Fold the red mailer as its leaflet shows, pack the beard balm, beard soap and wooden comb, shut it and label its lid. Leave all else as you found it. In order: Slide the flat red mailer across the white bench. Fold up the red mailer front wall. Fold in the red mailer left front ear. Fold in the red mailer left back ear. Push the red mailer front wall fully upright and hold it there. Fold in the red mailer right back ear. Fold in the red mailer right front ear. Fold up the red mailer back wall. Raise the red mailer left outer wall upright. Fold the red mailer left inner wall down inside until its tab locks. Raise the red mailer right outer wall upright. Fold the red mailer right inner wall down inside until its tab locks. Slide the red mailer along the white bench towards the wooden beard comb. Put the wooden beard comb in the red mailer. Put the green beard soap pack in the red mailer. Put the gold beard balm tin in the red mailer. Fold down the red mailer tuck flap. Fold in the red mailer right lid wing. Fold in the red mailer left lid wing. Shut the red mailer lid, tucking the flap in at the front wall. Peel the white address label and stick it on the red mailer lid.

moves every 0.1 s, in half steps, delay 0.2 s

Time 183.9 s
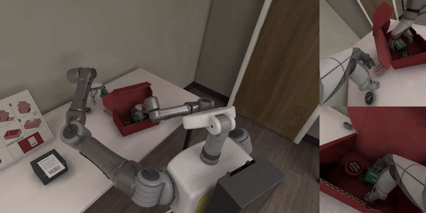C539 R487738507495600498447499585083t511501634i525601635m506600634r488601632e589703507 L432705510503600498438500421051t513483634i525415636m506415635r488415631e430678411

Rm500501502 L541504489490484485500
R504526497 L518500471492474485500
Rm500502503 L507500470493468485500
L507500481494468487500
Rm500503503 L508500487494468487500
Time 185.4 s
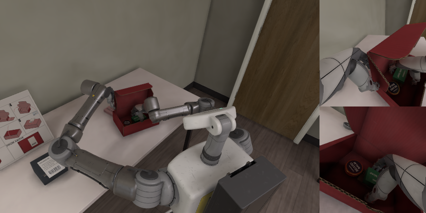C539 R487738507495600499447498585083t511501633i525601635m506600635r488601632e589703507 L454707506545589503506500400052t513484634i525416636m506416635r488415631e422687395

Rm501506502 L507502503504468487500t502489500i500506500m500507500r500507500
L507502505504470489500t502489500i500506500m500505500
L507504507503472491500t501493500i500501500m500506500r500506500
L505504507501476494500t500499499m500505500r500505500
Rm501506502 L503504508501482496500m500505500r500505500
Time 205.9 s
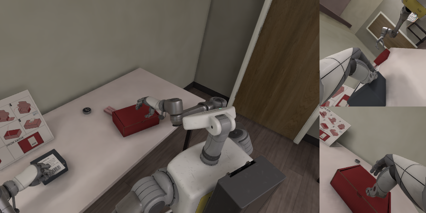C539 R495707492459588523427453550049t513518634i525583636m507583636r488584632e608702510 L400722391530573562451567444000t517457634i518442636m507452577r489457568e439728305

L504500497t500496498m500500497r500499497
L504492499t499496498m500500497
L504484499t499496499m500500497r500499498
L502472500t499495499r500499499
L502458500t500495498r500499499
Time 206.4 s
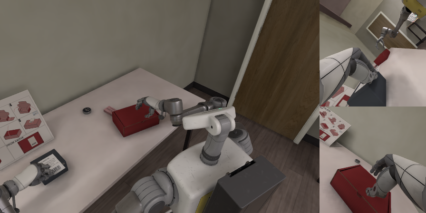C539 R494707492459588523427453550049t513518634i525583636m507583636r488584632e608702510 L400721392530573561451567444000t517457634i518443636m507452571r489456563e439728305

L502430498t500494498
L498402500t500494498e472448501
L492394503500506500500t500493498i501507498e460436515
L489402508500514498500e453434534
L501424540500520498500e450444555
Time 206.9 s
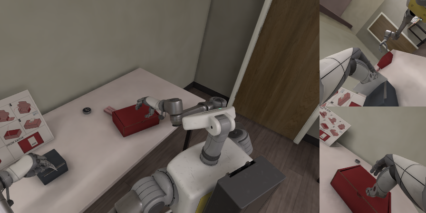C539 R494707492459588523427453550049t513518634i525583636m507583636r488584632e608702510 L399704392530573561451567444000t517458634i519445635m507452570r489454562e435721305

L518446574500524500500
L536468594498520502500
L546484598498514502500
L552494597500510502500
L556500596503508504500e485508559
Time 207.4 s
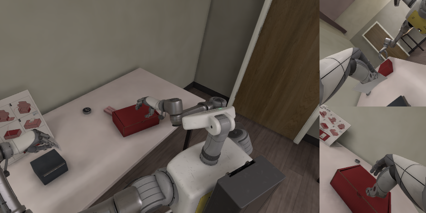C539 R494707492459588523427453550049t513518634i525583636m507583636r488584632e608702510 L403688408541574553441566453000t517458634i519446635m507452570r489454562e422708319

L562504595503506504500e489510555
L564504593503504504500
L565506591502502502500
L569508590502502502500
L571508588502502502500
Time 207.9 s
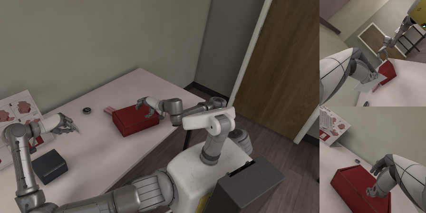C539 R494707492459588523427453550049t513518634i525583636m507583636r488584632e608702510 L418689434543575550436564457000t517458634i519446635m507452570r489454562e418709335

L573506587e500512561
L573506585e502512561
L574508583502500500500e504514564
L578508582e507514566
L578506582e509512567
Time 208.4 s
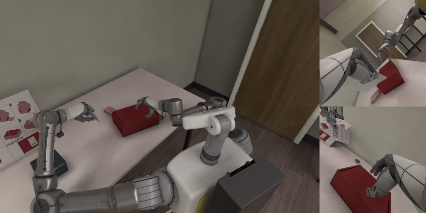C539 R495707492459588523427453550049t513518634i525583636m507583636r488584632e608701510 L437691457543576549435564458000t517458634i519446635m507452570r489454562e418712352

L580506580504498499500e513514569
L582506580e516514570
L584504578e518512572
L584504578e522512575
L584504578504500497500e524508575
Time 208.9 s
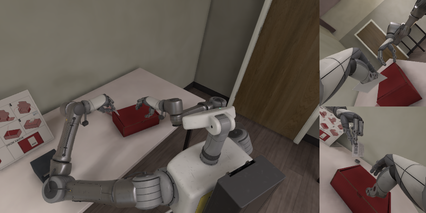C539 R495707492459588523427453550049t513518634i525583636m507583636r488584632e607701510 L457693479543575549435564459000t517458634i519446635m507452570r489454562e420714370

L585502575504498497500
L585502573504498497500
L584502569504498497500
L572502559
L554500544502498498500
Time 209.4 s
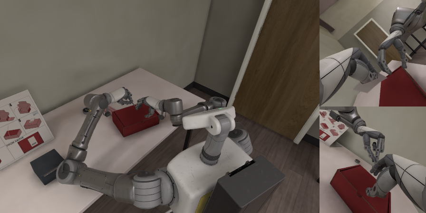C539 R495707492459588523427453550049t513518634i525583636m507583636r488584632e607701510 L479694500545574550437566459000t517458634i519446635m507452570r489454562e426715390

L530498521
L513498504
L504498497502498500500
hold
hold
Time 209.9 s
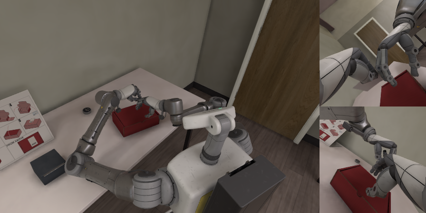C539 R495707492459588523427453550049t513518634i525583636m507583636r488584632e607701510 L488695508545573551438567459000t517458634i519446635m507452570r489454562e431715399

L502498498502500500500
Le487478494
Le473454486
Le471446486
hold
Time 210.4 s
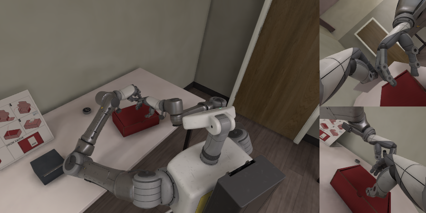C539 R495707492459588523427453550049t513518634i525583636m507583636r488584632e608701510 L489695508545573552438567459000t517458634i519446635m507452570r489454562e430714398

Le496488501
L500498500
hold
hold
R504498497i500499500m500498500r500499500
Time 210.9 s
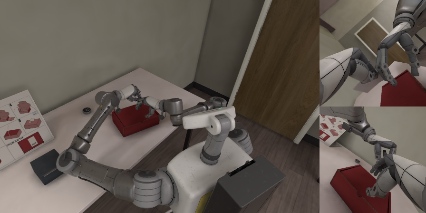C539 R495707492459588523427453550049t513518634i525583636m507583636r488584632e608701510 L488695508545573552438567459000t517458634i519446635m507452570r489454562e426706396

R522496496497496494500t500503501i500496500m500495500r500496500
R542496499494492487500t501507501i500493500m500492500r500493500
R560496508489484482500t502510500i500490500m500494499r500490500
R568496521488478478500t502510500i500494500m500494499r500495500 L504498497
R571496535490474477500t501505500i500494500m500495500r500495500 L509498490t502492497i500505498
R566498542493472479500t501503500m500496500r500497500 L515500481
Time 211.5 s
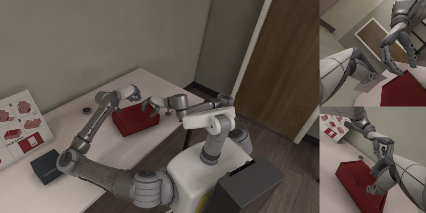C539 R505707493467593515419464546033t514525634i525575636m507575635r488575632e617696511 L488695508545573552438567459000t517458634i519446635m507452570r489454562e426706396

R556498544493470481500t500503499i500496499m500499500r500497500 L520506472
R544498544495470481500t501511497i500493498m500497499 L521510468500498500500
R524502551497470482500t500501500i500501500m500499500 L520518470
R504506560499470482500i500502501 L518526473
R482508574501468484500 L511536480
